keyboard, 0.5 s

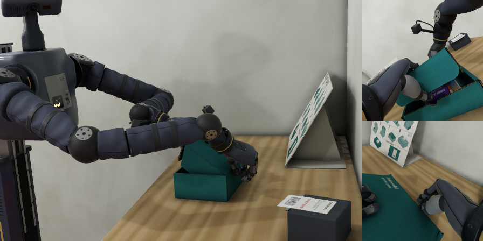R 143 447 1333, -5 88 46, 99 0 11, 0, tips 13 42 122, 22 50 126, 4 50 125, -13 51 122, -27 53 109. L 31 393 1410, 53 82 -21, -77 57 30, 77, tips 15 -4 126, 21 -92 128, 4 -99 126, -13 -96 121, -27 -95 107. Base. Camera 510, -1 21 98, 100 6 0

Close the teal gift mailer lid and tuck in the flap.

L> a1 s1 x18 thumb 0 -6 -1 index 0 7 -1 middle 0 4 -1 ring 0 4 0 little 0 2 2
